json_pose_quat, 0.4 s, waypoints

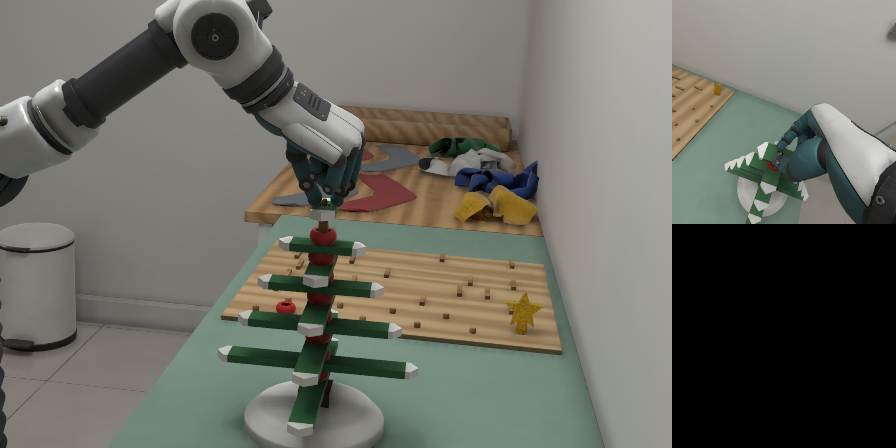R 585 -507 273, 13 37 -92, 94 -34 0, 3, tips 15 33 124, 16 57 126, 7 45 63, -10 43 56, -22 42 51. Base. Camera 378 -1461 513, 21 94 -27, 98 -21 5
{"arm": {"position": [0.585, -0.507, 0.273], "rotation": [0.115, -0.802, -0.563, -0.161], "gripper": 0.003, "thumb": [0.015, 0.033, 0.124], "index": [0.016, 0.057, 0.126], "middle": [0.007, 0.045, 0.063], "ring": [-0.010, 0.043, 0.056], "little": [-0.022, 0.042, 0.051]}, "base": [0.000, 0.000, 0.000]}

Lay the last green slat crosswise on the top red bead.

{"arm": {"position": [0.585, -0.507, 0.255], "rotation": [0.114, -0.802, -0.564, -0.159], "gripper": 0.000, "thumb": [0.016, 0.041, 0.121], "index": [0.018, 0.048, 0.122]}}
